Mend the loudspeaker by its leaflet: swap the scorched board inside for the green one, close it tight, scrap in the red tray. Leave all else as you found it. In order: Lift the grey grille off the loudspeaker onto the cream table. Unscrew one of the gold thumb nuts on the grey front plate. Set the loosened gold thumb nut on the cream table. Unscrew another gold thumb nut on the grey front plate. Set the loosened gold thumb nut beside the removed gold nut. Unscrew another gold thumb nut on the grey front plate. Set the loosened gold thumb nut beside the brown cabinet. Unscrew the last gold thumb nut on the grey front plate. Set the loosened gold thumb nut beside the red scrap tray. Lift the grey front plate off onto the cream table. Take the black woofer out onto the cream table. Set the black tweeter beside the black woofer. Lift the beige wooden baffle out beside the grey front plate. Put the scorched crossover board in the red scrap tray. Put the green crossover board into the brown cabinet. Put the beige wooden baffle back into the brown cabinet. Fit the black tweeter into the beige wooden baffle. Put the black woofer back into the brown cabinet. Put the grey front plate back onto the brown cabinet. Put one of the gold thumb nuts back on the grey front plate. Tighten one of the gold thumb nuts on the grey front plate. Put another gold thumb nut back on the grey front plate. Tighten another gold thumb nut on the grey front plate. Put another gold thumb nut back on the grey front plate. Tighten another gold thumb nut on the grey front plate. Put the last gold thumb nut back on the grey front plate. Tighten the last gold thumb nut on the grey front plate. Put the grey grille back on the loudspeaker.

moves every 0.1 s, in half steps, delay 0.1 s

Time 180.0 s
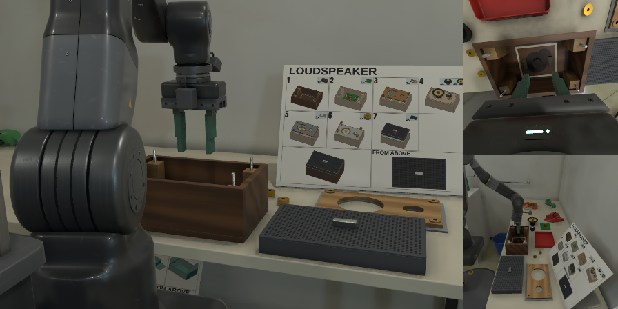C515 R480564485501600500594499466047e460443421

hold
hold
hold
hold
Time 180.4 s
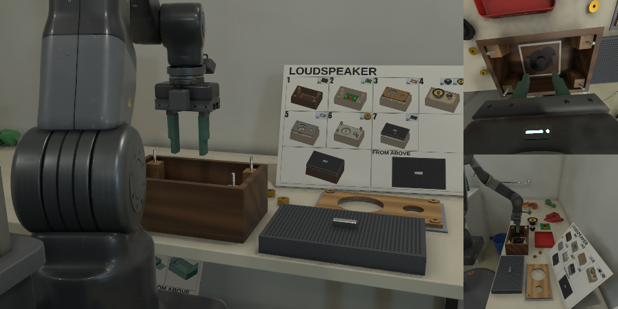C515 R479565485500600500594500466047e460443421

R501500498500498500500
R503500499
R503500499
hold
hold
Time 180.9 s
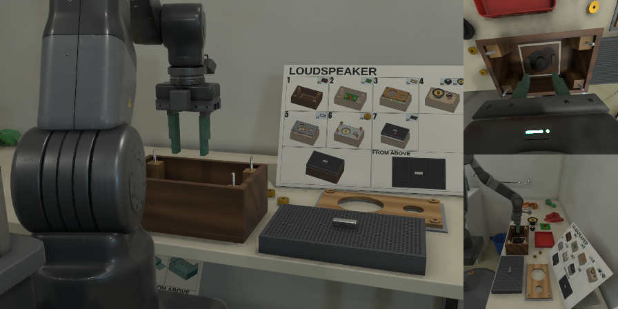C515 R479565486500600500594500467047e460443421

R501524496
R499550496
R499572497
R500582500
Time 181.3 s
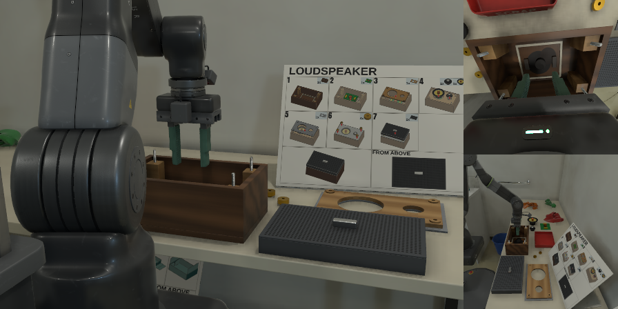C515 R479577485500600500594500467047e460446428

R501582498
R501574498
R499554497
R501534498
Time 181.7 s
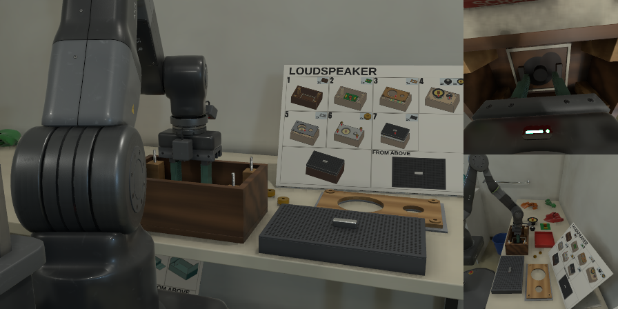C515 R479591485500600500594500467047e461452441

R501514498
hold
hold
R499498497502502501460
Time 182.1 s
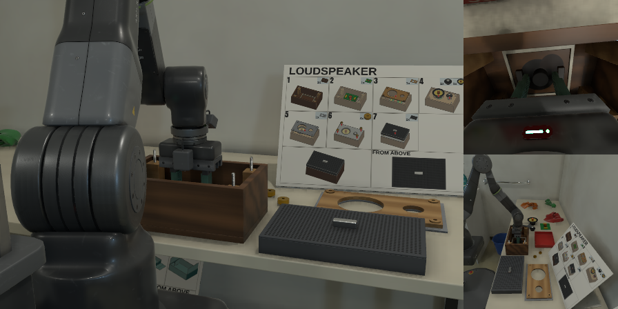C515 R479592485500600500594500467047e461453442

R499498497500502500460
R501498498500500500460
hold
R501500498500500500460
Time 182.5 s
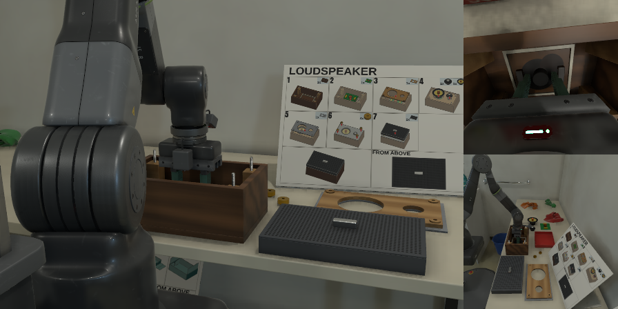C515 R479592485500600500594500467031e461453442

R501500498500500500490
R499500497500500500490
R499500497500500500490
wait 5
R501480498
R501456498
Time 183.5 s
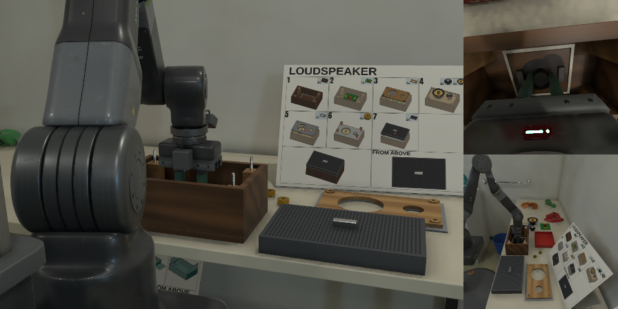C515 R479592485500600500594500467031e461453441

R500426500
R500406500
R501396498
R500394500
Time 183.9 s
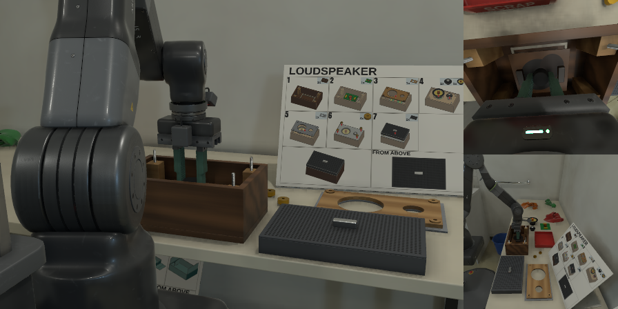C515 R479575485500600500594500467031e460445426

R502400513
R504412531
R507450562
R510484591
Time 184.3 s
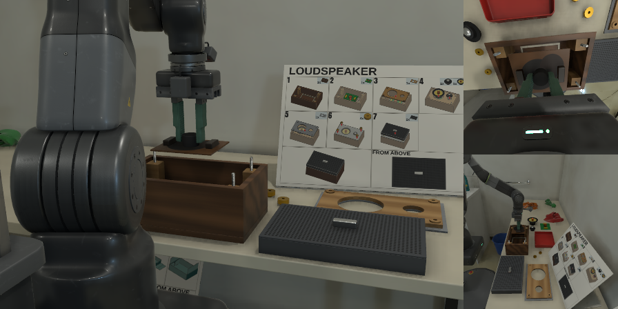C515 R480555492500600500594500467031e460442420

R511504606500498500500
R512506608
R511512604
R511522600
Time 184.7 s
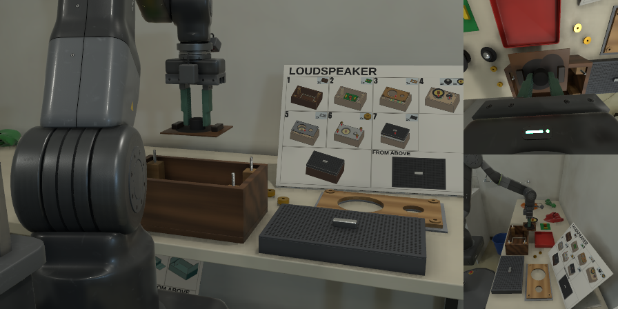C515 R483557515500600500595500467031e461451438

R509548582
R508572567
R506584553
R505582546
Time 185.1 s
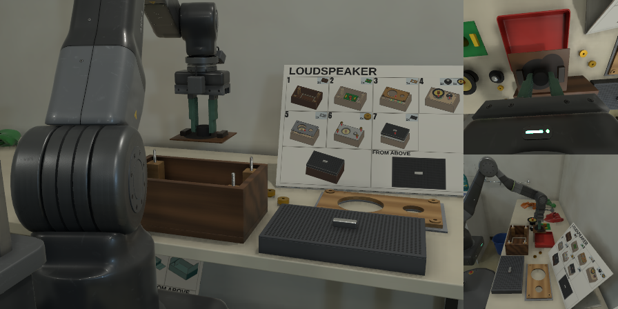C515 R484570531500600500595500467031e463463455

R504564536
R504544525
R503520510
hold
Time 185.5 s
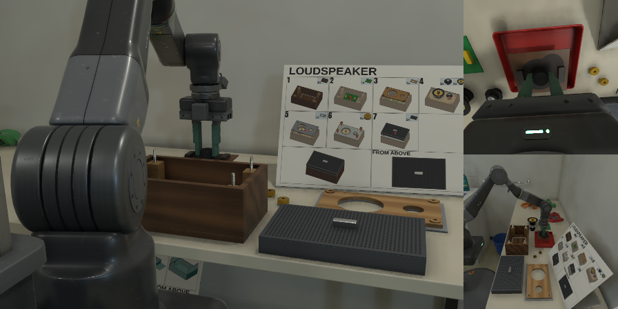C515 R485581537500600500595500467031e464470463

R499498497500498500500
hold
hold
R502504501500502500500
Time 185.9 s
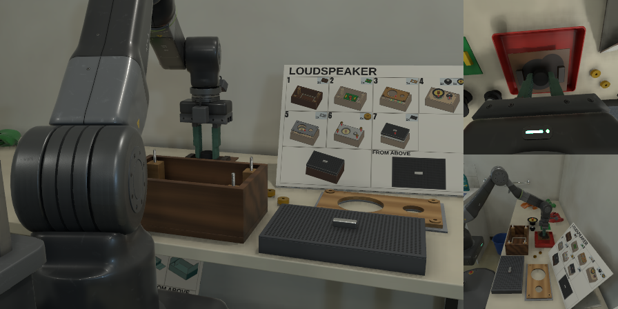C515 R485581537500600500595500468031e463470463

R502510505500504500500
R502514505500504500500
R502514501
R501518498
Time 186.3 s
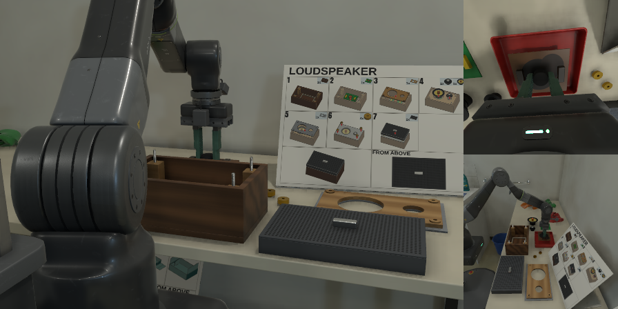C515 R485584538500600500594500466031e464473465

R501526498
R501534498
R501536498
R499528497
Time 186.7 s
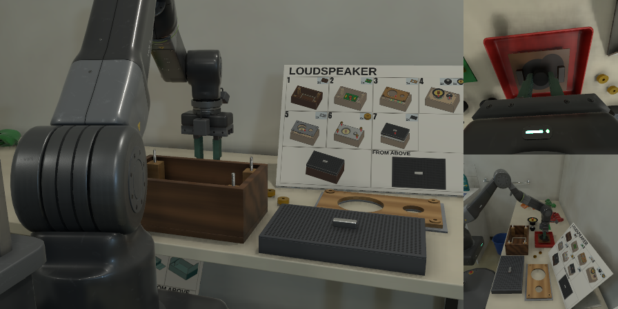C515 R485591538500600500594500466031e464476468

R499520497502500501515
R501508498502500501513
hold
hold
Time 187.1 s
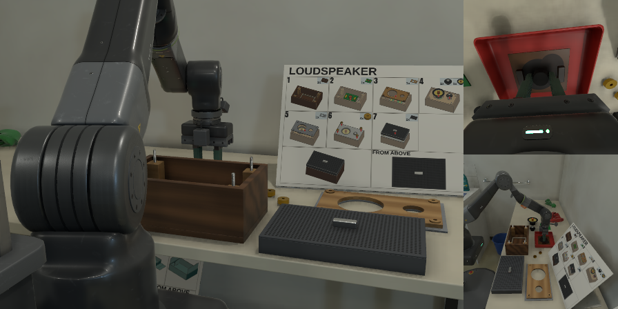C515 R485594538500600500594500466046e464477469

hold
hold
hold
hold
R499474497
